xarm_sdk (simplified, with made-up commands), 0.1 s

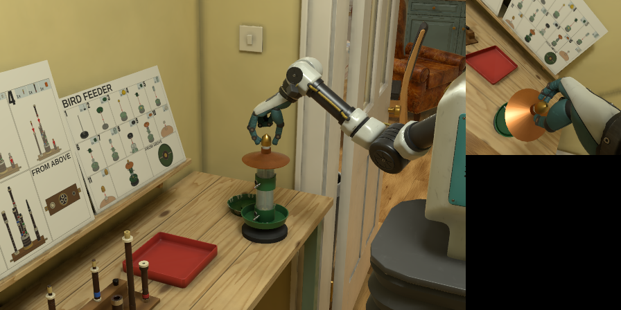R 575 -425 1053, -1 -1 -100, 98 18 -1, 32, tips 15 23 124, 24 70 126, 6 70 125, -10 41 64, -22 40 58. Base. Camera -52 1034 1623, 42 -83 -36, -89 -45 0
arm.set_servo_cartesian([574.5, -425.0, 1052.9, -179.5, 0.3, 100.3])
arm.set_gripper_position(285)
arm.move_thumb(15.4, 23.3, 124.3)
arm.move_index(24.0, 70.4, 125.7)
arm.move_middle(6.2, 70.4, 125.3)
arm.move_ring(-10.1, 40.6, 63.9)
arm.move_little(-21.9, 39.7, 57.8)
base.move(0.0, 0.0, 0.0)

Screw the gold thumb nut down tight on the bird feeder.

arm.set_servo_cartesian([574.5, -425.8, 1053.8, -180.0, -0.3, 125.8])
arm.set_gripper_position(284)
arm.move_thumb(16.0, 22.8, 124.3)
arm.move_index(24.0, 70.5, 125.6)
arm.move_middle(6.2, 70.1, 125.3)
arm.move_ring(-10.1, 40.3, 65.3)
arm.move_little(-21.5, 39.4, 58.6)
base.move(-0.1, -0.1, 0.0)
